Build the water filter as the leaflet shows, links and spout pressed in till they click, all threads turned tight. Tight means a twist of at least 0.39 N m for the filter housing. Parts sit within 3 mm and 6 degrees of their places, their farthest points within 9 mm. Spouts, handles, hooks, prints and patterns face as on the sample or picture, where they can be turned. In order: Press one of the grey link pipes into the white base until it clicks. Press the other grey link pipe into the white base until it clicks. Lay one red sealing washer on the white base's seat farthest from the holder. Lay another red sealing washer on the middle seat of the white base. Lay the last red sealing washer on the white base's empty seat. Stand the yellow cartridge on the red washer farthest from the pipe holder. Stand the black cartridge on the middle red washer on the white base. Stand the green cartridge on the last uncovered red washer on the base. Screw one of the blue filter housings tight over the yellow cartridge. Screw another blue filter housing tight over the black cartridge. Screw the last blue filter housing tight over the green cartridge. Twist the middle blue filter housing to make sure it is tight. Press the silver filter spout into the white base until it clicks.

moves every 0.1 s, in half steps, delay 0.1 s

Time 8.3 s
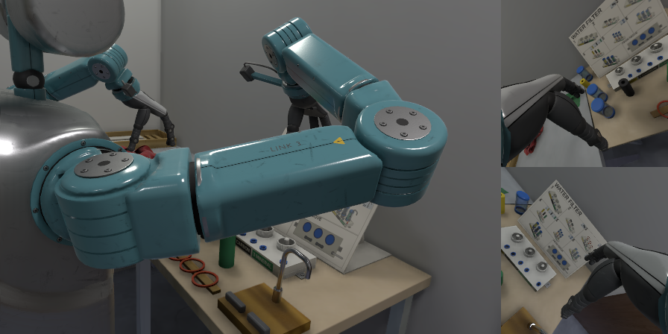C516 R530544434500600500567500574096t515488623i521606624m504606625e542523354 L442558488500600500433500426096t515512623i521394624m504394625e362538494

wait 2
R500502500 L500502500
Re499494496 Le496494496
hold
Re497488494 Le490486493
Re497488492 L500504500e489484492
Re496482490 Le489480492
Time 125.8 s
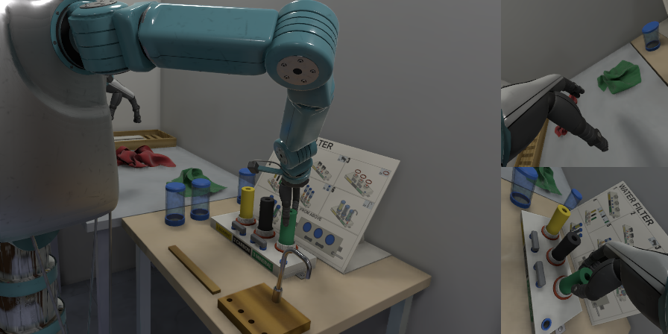C516 R530592466502600499524500597029t516524624i521567626m504568625e518496389 L401558560500600500445500416096t515512623i521394624m504394625e314511542

Rt500499500i500502500m500502500
Rt500499500i500502500m500502500
Rt500498500i500503500m500503500
Rt500492500i500509500m500508500
Rt500493500
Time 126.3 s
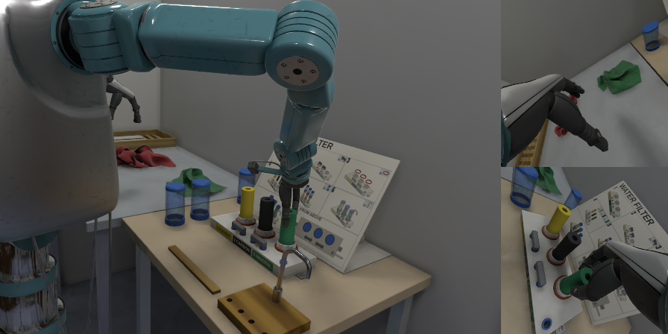C516 R530592466502600499524500597035t515520625i521571626m504571626e518496389 L401558560500600500445500416096t515512623i521394624m504394625e314511542

Rt500496500
hold
Rm500501500
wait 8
R500472500e500470503 Le500500500
R498446501e495452496 Le500500500
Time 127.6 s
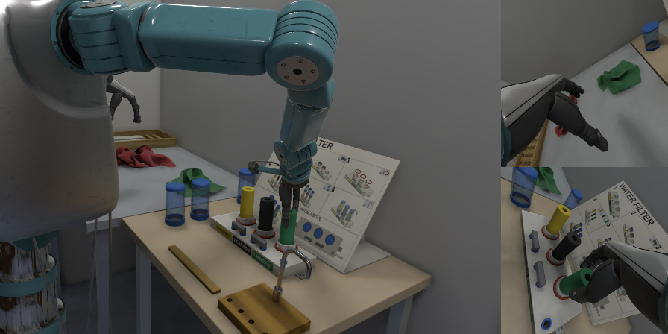C516 R530592466502600499524500597048t515515625i521578626m504578626e518496389 L401558560500600500445500416096t515512623i521394624m504394625e314511542

R493432500
R480432497
R469432496
R462440496
R474462499
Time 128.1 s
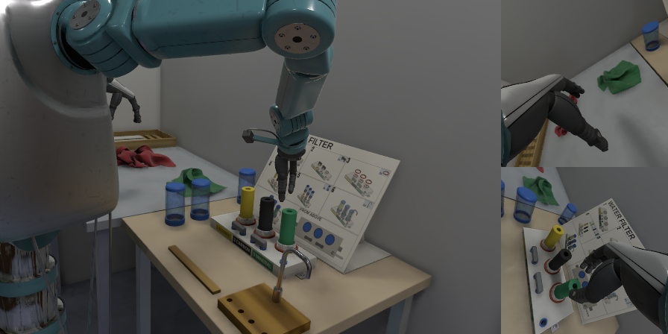C516 R525574465502600500525500597048t515515625i521578626m504578626e516485384 L402558560500600500445500416096t515512623i521394624m504394625e314511542

R491486502
hold
hold
hold
hold
R500500500
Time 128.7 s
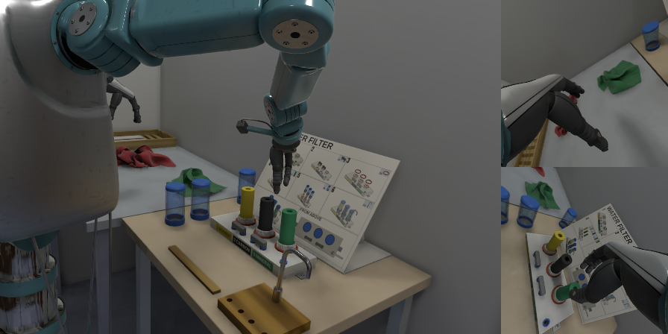C516 R523571465502600499524500597048t515515625i521578626m504578626e515484381 L401558560500600500445500416096t515512623i521394624m504394625e314511542

R502500496500502500500
R504500492500504500500
R504502489500506500500e495524476
R506504488500508500500e492544466
R502506489500510500500e490554467
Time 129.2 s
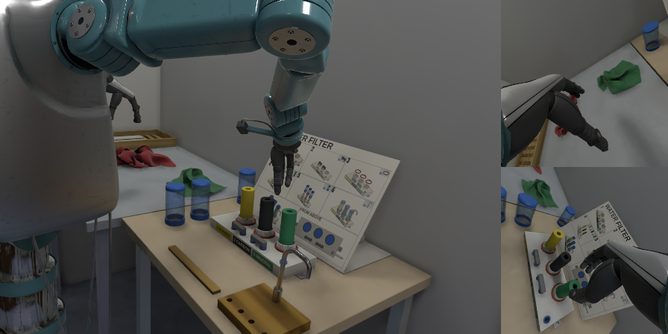C516 R523571464502600499528500596048t515515625i521578626m504578626e514486379 L401558560500600500445500416096t515512623i521394624m504394625e314511542

R494508495498510501500e491560472
R484510505498508504500e490574477
R471512515499504506500e490584487
R459510529502498506500e492586503
R448504544502492506500e495588519
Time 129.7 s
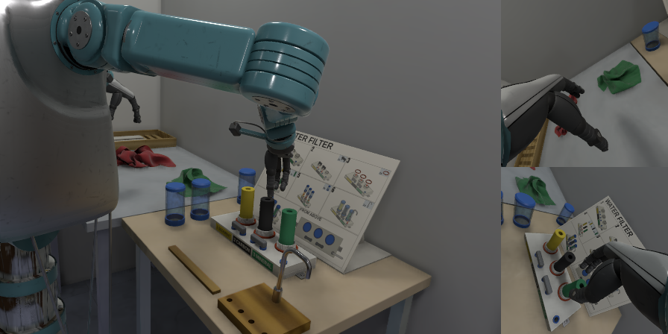C516 R519574465498600499534502594048t515515625i521578626m504578626e511504372 L401558559500600500445500416096t515512623i521394624m504394625e314511542

R440498556501488504500e497588540
R433490564501484504500e500580553
R431482565501482502500e501568564
R433474564502478499500e502554569
R436472558502478496500e502542569
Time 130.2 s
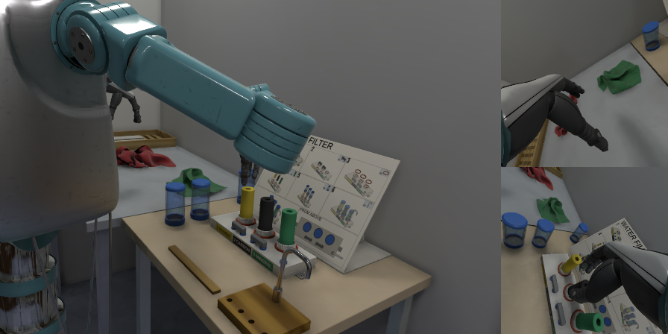C516 R502571480495600499521502598048t515515625i521578626m504578626e511526383 L402558560500600500445500416096t515512623i521394624m504394625e314511542

R443472548502480496500e501530564
R455474537502484496500e501520554
R467480525502488496500e500512540
R479486516500492497500
R490494507
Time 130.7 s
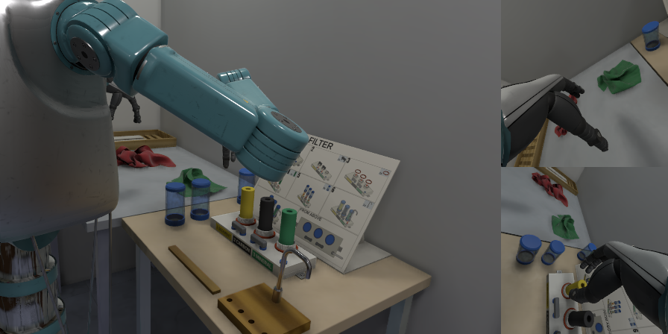C516 R490565491500600500505500600048t515515625i521578626m504578626e511533399 L401558560500600500445500416096t515512623i521394624m504394625e314511542

R497500502500498500500
hold
hold
R489494516500486500500t500497500i500503500m500503500
R478494534500468500500t500491500i500509500m500509500
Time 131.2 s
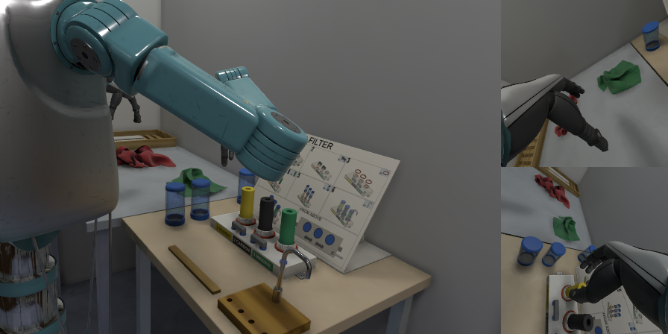C516 R489564492500600500503500600048t515515625i521578626m504578626e511534400 L401558559500600500445500416096t515512623i521394624m504394625e314511542

R466512554500444500500t500487500i500513500m500513500
R456532568500426500500
R453544573500418500500
R453550571500418500500
R455556567503416500500
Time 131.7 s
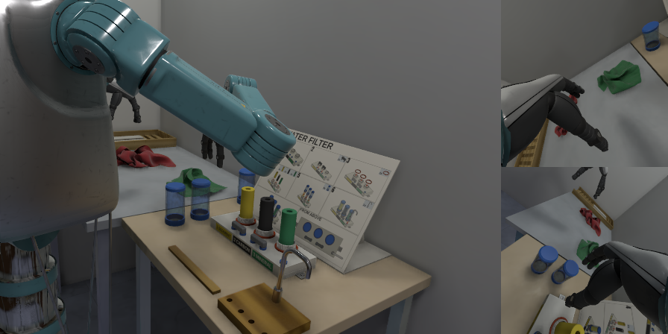C516 R478571508500600499446501584074t515502625i521591626m504592626e509537418 L402558560500600500445500416096t515512623i521394624m504394625e314511542

R459560561503420500500
R469560546502436499500
R482556529502458499500
R494534512502478499500
R500512503
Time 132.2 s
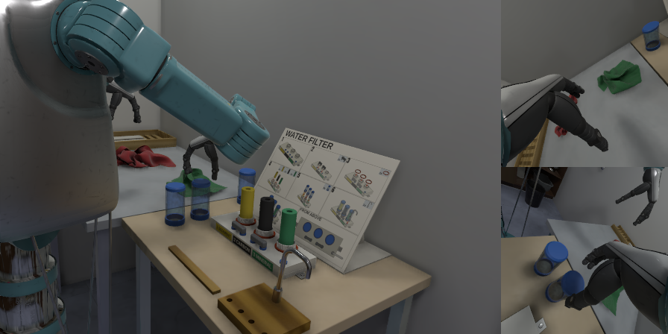C516 R470586520499600500409500542075t515502625i521591626m504592626e498540442 L401558560500600500445500416096t515512623i521394624m504394625e314511542

hold
hold
hold
R503518500t500504500i500497500m500495500
R504534499
R502538499t500504500i500497500m500495500
